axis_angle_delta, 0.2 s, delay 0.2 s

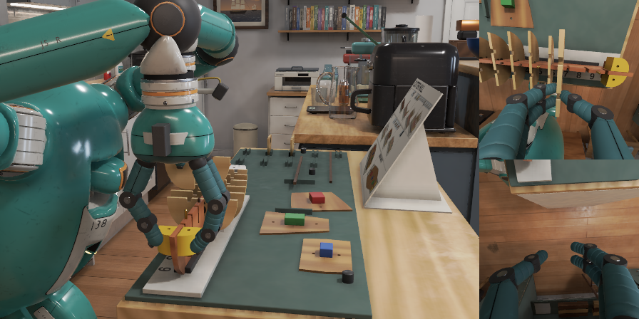R 435 -466 166, 2 1 -100, 100 0 2, 34, tips 0 -26 145, 12 25 146, -12 25 147. L 353 -151 180, 0 6 -100, 3 -100 -6, 1, tips 0 9 145, 12 -9 146, -12 -9 146. Base. Camera 596 -1004 384, -16 96 -23, 99 16 0

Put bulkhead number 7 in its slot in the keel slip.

right position: 0.0 0.0 0.0; rotation: 0.98 -0.13 -0.12 0.1; gripper: 3.4; thumb: 0.0 0.0 0.0; index: 0.0 0.1 0.0; middle: 0.0 0.0 0.0
left position: 0.0 -1.4 -1.6; rotation: -0.04 -0.16 -0.99 1.8; gripper: 0.0; thumb: 0.0 -1.6 -0.8; index: 0.0 1.2 -0.6; middle: 0.0 1.1 -0.5
